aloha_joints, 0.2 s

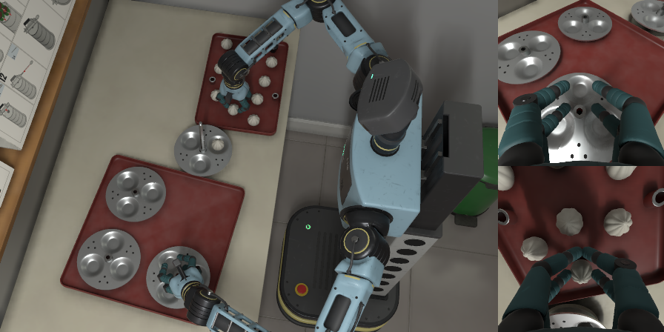R joints 96 61 -113 106 -95 76 60, 446 -295 783, -2 -8 -100, -97 24 0, 0, tips 19 -5 130, 19 9 130, -19 23 131, -19 -22 131. L joints 58 78 -78 104 -67 32 -135, 524 266 817, 47 -57 -67, -77 -64 0, 29, tips 19 22 131, 19 -23 131, -19 -23 131, -19 23 131. Torso joints 608. Base. Camera 305 699 2390, 4 -44 -90, -99 -14 3
[1.018, 1.358, -1.357, 1.810, -1.176, 0.563, -2.364, 0.26, 0.019, 0.022, 0.131, 0.019, -0.023, 0.131, -0.019, -0.023, 0.131, -0.019, 0.023, 0.131, 1.668, 1.059, -1.975, 1.858, -1.662, 1.327, 1.054, 0.00, 0.019, -0.005, 0.130, 0.019, 0.009, 0.130, -0.019, 0.023, 0.131, -0.019, -0.022, 0.131, 0.608, 0.000, 0.000, 0.000]

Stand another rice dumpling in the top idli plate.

[1.018, 1.356, -1.357, 1.807, -1.174, 0.563, -2.365, 0.26, 0.019, 0.022, 0.131, 0.019, -0.022, 0.131, -0.019, -0.022, 0.131, -0.019, 0.023, 0.131, 1.702, 0.942, -1.921, 1.780, -1.605, 1.382, 0.818, 0.00, 0.019, -0.004, 0.129, 0.019, 0.006, 0.129, -0.019, 0.018, 0.130, -0.019, -0.017, 0.130, 0.608, 0.000, 0.000, 0.000]
